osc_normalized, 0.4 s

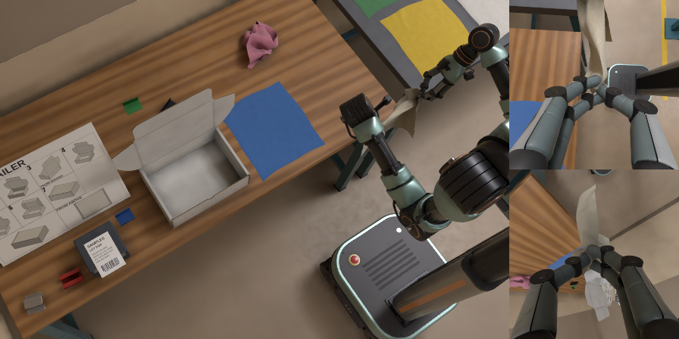R 388 -97 1052, 0 55 -84, -87 41 27, 0, tips 0 -12 143, 12 -2 144, -12 -2 146. L 389 88 1052, 0 -52 -85, -100 0 0, 0, tips 0 11 142, 12 1 145, -12 11 141. Base. Camera 19 849 2476, 28 -25 -93, -54 -84 6

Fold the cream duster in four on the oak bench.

[0.000, 0.007, 0.000, -0.004, 0.000, 0.000, 1.00, 0.000, 0.000, 0.000, 0.000, 0.000, 0.000, 0.000, 0.000, 0.000, 0.000, 0.007, 0.000, 0.000, 0.000, 0.000, 1.00, 0.000, 0.000, 0.000, 0.000, 0.000, 0.000, 0.000, 0.000, 0.000, 0.000, 0.006, 0.000]
